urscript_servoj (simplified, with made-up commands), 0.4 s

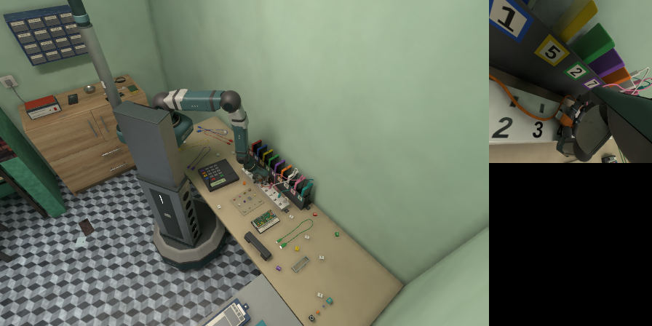R joints 79 73 103 -34 -18, 158 -502 31, -17 -8 -98, 42 -91 0, 3, tips 18 29 106, 21 58 110, 6 36 100. Torso joints 806. Base. Camera -797 -754 1249, 64 24 -73, 37 -93 1
servoj([1.3855, 1.2818, 1.7937, -0.5995, -0.3134])
rq_move(246)
set_thumb([0.018, 0.029, 0.106])
set_index([0.021, 0.058, 0.110])
set_middle([0.006, 0.036, 0.100])
set_torso([0.806])
set_base([0.000, 0.000, 0.0000])

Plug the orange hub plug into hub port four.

servoj([1.3852, 1.2861, 1.7909, -0.5985, -0.3144])
rq_move(253)
set_index([0.023, 0.053, 0.110])
set_base([0.000, 0.000, 0.0002])
